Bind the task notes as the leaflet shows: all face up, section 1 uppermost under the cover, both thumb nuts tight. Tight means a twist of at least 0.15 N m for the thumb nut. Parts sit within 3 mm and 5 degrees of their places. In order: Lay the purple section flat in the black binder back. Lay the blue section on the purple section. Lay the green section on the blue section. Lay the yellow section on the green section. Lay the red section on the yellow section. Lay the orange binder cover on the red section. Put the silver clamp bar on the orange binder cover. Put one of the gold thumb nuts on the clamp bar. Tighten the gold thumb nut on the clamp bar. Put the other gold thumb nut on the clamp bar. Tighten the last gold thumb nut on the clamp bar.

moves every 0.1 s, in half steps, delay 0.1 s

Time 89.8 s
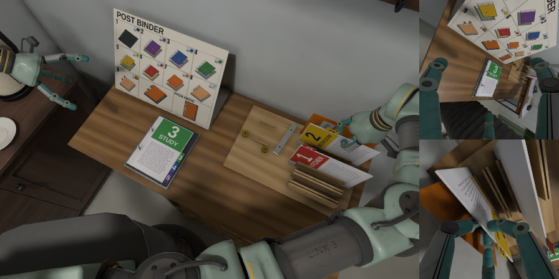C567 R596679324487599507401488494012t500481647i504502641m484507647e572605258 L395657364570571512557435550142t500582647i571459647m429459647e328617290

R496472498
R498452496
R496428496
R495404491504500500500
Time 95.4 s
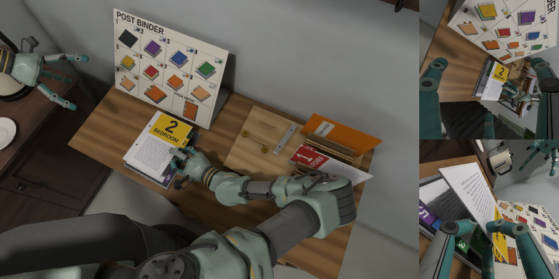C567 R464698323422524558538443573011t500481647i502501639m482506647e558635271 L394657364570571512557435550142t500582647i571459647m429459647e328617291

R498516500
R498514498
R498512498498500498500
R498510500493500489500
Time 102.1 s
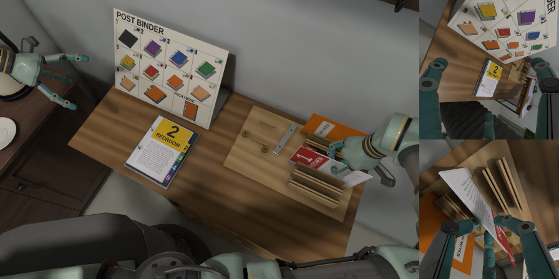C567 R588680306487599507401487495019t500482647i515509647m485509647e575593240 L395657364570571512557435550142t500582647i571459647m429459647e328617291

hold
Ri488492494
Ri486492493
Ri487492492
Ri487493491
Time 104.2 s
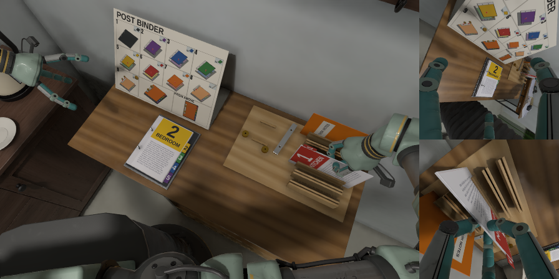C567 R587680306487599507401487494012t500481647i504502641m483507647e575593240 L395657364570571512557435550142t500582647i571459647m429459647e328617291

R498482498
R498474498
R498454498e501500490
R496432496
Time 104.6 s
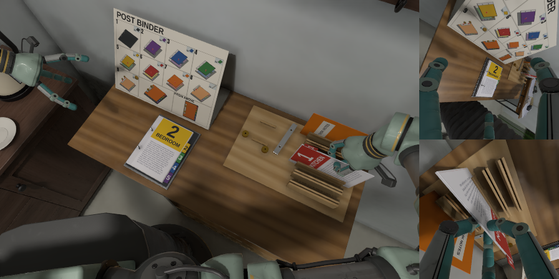C567 R587678306487599507401487494012t500481647i504502641m483507647e575592239 L395657364569571512557435550142t500582647i571459647m429459647e328617291

R498406496
R498386496
R496372498
R496362498
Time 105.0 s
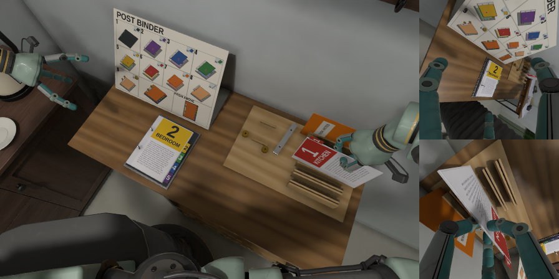C567 R587666306487599507401487494011t500481647i503501641m483507647e575590235 L395657364570571512557435550142t500582647i571459647m429459647e328617291

R496356498i490494492m504502499
R498362498
R498398496
R498440496i491494493
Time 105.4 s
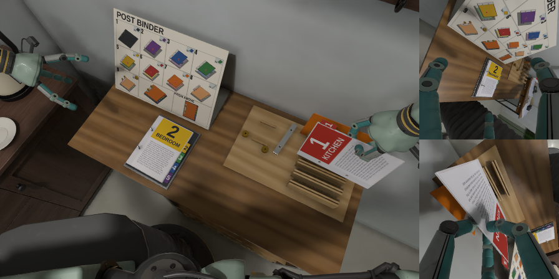C567 R587645306487599507401487494011t500481647i502501640m482507647e575585233 L395657364570571512557435550142t500582647i571459647m429459647e328617291

hold
hold
hold
hold
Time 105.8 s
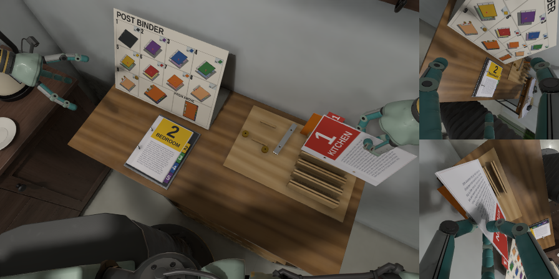C567 R587638306487599507401487495011t500481647i503501640m482507647e575584234 L395657364569571512557435550142t500582647i571459647m429459647e328617291

R459516492501512510500
R421536488500522520500
R391550485499530530500
R383556484498532536500
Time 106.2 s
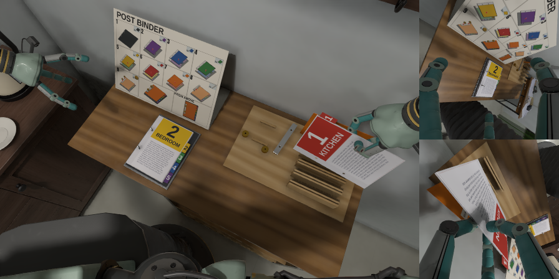C567 R581641305482598508402482501011t500481647i503501640m482507647e575584232 L395657364570571512557435550142t500582647i571459647m429459647e328617291

R387554488498532540500e502524478
R392554491496530542500
R396552495496528544500
R400552498493528546500
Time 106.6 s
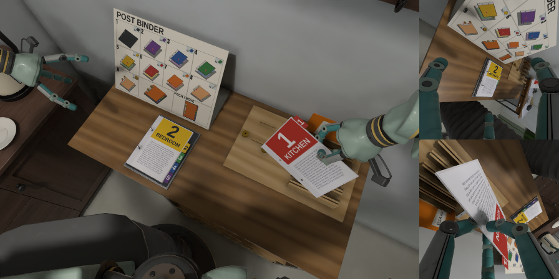C567 R563650304464593511409462517011t500481647i503501640m482507647e575587227 L395657364570571512557435550142t500582647i571459647m429459647e328617291

R401550500493526546500
R403548502493526546500
R405548504494526544500
R407548507494526544500
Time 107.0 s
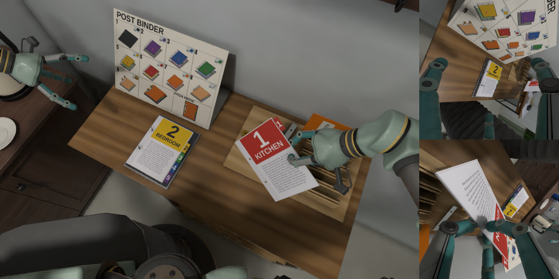C567 R547658304444582514424443531011t500481647i503501640m482507647e576590227 L395657364570571512557435550142t500582647i571459647m429459647e328617291

R407548507494526544500
R407546509492526543500
R406546511492526543500
R404546512492526543500
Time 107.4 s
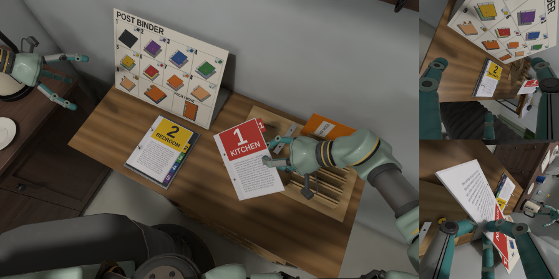C567 R532666306428567519445429544011t500481647i503501640m482507647e576593230 L395657364570571512557435550142t500582647i571459647m429459647e328617291

R402546514492528543500
R402544514490528543500
R400544516488530541500
R398544518488530539500
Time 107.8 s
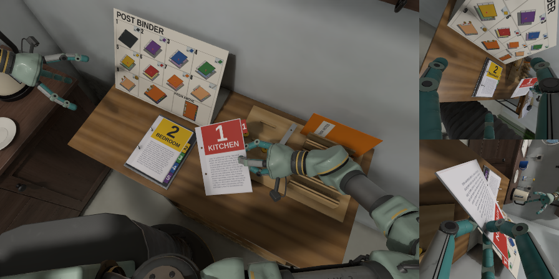C567 R517673308418550527470421554011t500481647i503501640m482507647e576598237 L395657364570571512557435550142t500582647i571459647m429459647e328617291

R393544519486532539500
R391544521484532537500
R389544525482534534500
R385544526481534532500e468566595
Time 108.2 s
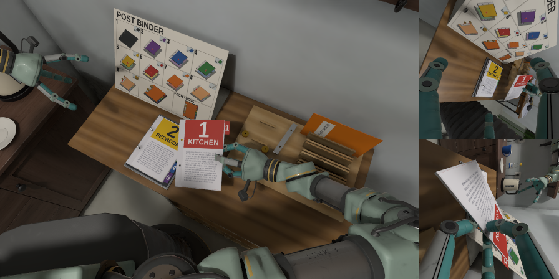C567 R500680312414535537496422563011t500481647i503501640m482507647e574604248 L395657364569571512557435550142t500582647i571459647m429459647e328617291

R381542528479536532500e462574593
R378540530477536528500e455582588
R374538531475538526500
R376538534474536521500
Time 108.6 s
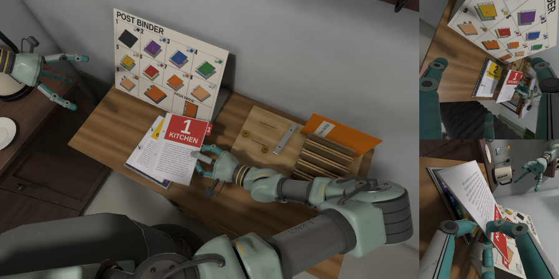C567 R484685316416526548518430569011t500481647i503501640m482507647e569615262 L395657364569571512557435550142t500582647i571459647m429459647e328617291

R396542530478528516500
R423544524485520509500
R456534516
hold
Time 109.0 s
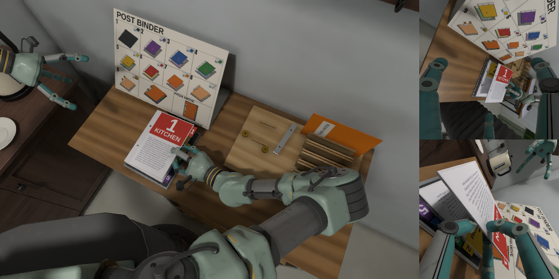C567 R466693322423525559537442573011t500481647i503501640m482507647e560628272 L394657364570571512557435550142t500582647i571459647m429459647e328617291

hold
hold
hold
hold
